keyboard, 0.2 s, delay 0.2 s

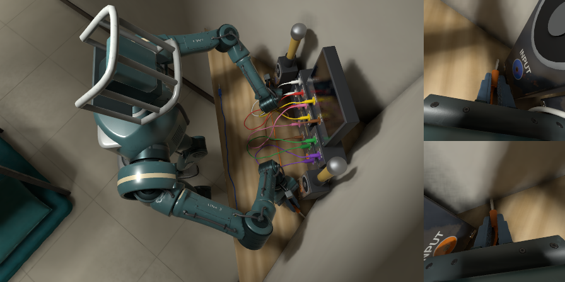R 259 1165 153, 52 65 -56, -73 0 -68, 13. L 195 1165 696, 13 64 75, 99 0 -17, 13. Base. Camera 1981, -5 94 35, 100 5 0

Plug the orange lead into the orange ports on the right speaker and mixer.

R> a8 r11 s1 x13 L> a7 r11 s1 x13
